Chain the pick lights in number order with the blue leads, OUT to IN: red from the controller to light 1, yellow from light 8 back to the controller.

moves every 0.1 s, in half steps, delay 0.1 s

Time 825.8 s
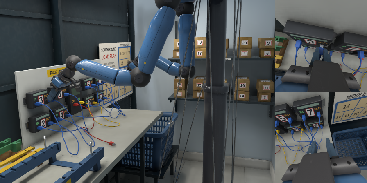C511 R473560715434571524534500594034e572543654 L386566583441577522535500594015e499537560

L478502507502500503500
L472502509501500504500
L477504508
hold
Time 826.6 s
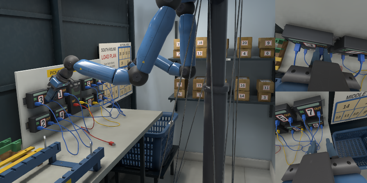C511 R474560715434571524534500594034e572543654 L384566584441577522535500594015e496536561

L504498499
hold
hold
L503498501502500499511
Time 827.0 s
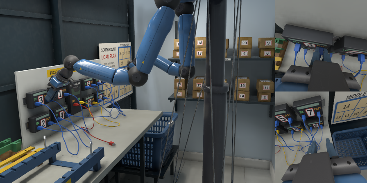C511 R473560715434571524534500594034e572543654 L384566584440577522535501594015e497536561

hold
hold
hold
hold
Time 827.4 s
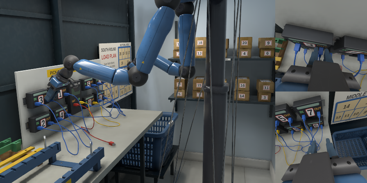C511 R473560715434571524534500594034e572543654 L385566584441578522535500594026e497536561

hold
L503498498500500500508
L522480490500496500500
L544466483500490500500
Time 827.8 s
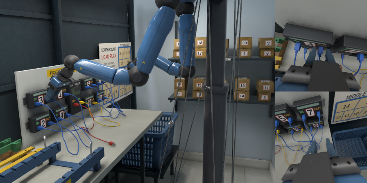C511 R473560715434571524534500594034e572543654 L387564583441578521534500594034e499537560

L551484483500480500500
L549512487502470499500
L545526488503464498500
L540528488501464497500
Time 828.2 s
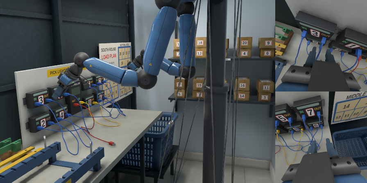C511 R474560715434571524534500594034e572543654 L398564579438578510513498599034e509541560

L537530488501464497500
L537528488502464499500
L537526488502464499500
L538526489502464499500
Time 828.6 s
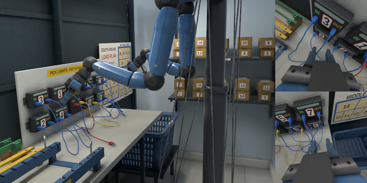C511 R473560715434571524534500594034e572543654 L406571577439579493486497599034e517542560

L537526490502464499500
L536526489502464496500
L536526489502464496500
L537526490502464499500
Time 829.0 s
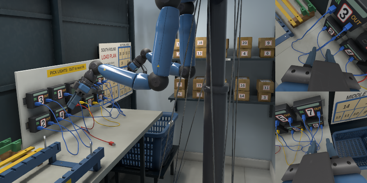C511 R473560715434571524534500594034e572543654 L414576574444580478459496591034e521543560

L537526490502464499500
L537524490501464497500
L537524490502464496500
L537524490503464498500
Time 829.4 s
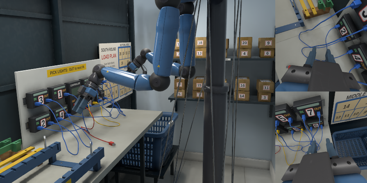C511 R473560715434571524534500594034e572543654 L421581572452581466438496578034e522543560

L537524490502464499500
L537524490501464497500
L537524490501464497500
L538524492503464498500
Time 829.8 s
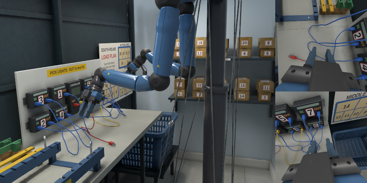C511 R473560715434571524534500594034e572543654 L429587570464582455419496558034e522543561

L539526494503464498500
L539526494502464499500
L539524494501464497500
L541524493502464496500
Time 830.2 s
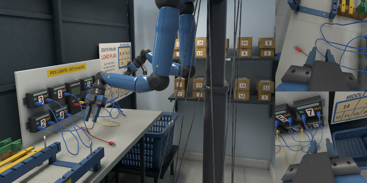C511 R473560715434571524534500594034e572543654 L439593568480583447405497530034e521543562

L541526493503464498500
L542528492502464499500
L543528493501464497500
L544528495501466497500
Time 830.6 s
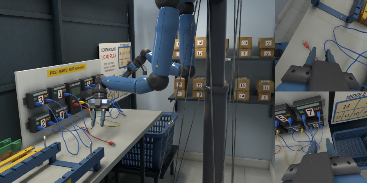C511 R473560715434571524534500594034e572543654 L448599567497584445400498503034e521543562

L546528494502466499500
L546530494503464498500
L540526495503470498500
L531520496502476499500
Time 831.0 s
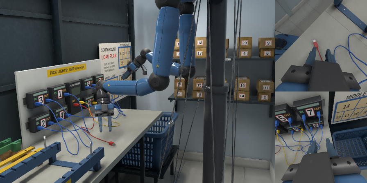C511 R473560715434571524534500594034e572543654 L458606566511585448403499477034e522543561

L522514497502484499500
L513508498502490499500
hold
hold
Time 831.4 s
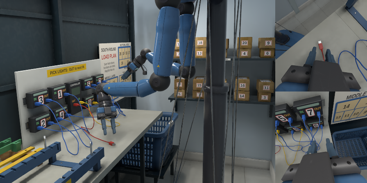C511 R473560715434571524534500594034e572543654 L461608565516585450405500469034e522543561

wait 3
L506522487500500500506
L510544475
L510542475
L507530481
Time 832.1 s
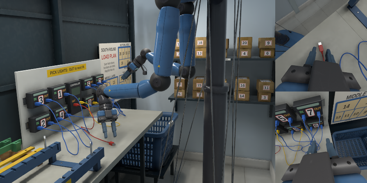C511 R473560715434571524534500594034e572543654 L462613562517585450405500469034e523543560

L505516490
L502504496
hold
L498498501500500500460
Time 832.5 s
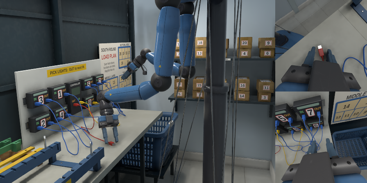C511 R473560715434571524534500594034e572543654 L463617560517585450405500469040e524543559

hold
hold
hold
hold
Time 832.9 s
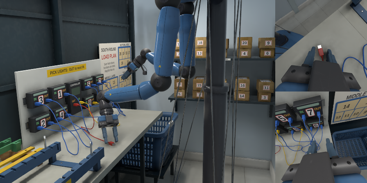C511 R473560715434571524534500594034e572543654 L463617560517585450405500469029e523543559

hold
hold
hold
hold
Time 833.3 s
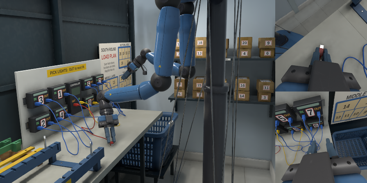C511 R473560715434571524534500594034e572543654 L463617560517585450405500469015e523543559

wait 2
L497468509500504500500
L490436518500510500500
L488426518500522500500
L485432514498532501500
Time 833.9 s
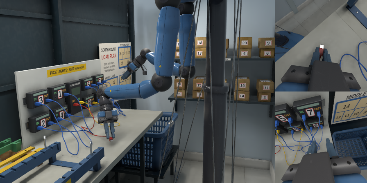C511 R473560715434571524534500594034e572543654 L461608562513585449403500475015e526543559

L486440511497534499500
L487448509499536498500
L485454507500536500500
L484456508500536500500
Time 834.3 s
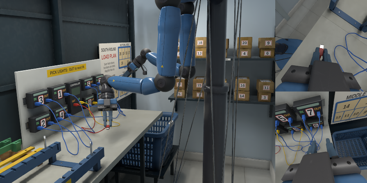C511 R473560715434571524534500594034e572543654 L459596565501585447400500498015e528543558

L480458510500536500500
L479460511500534500500
L477462512500534500500
L475464514500536500500
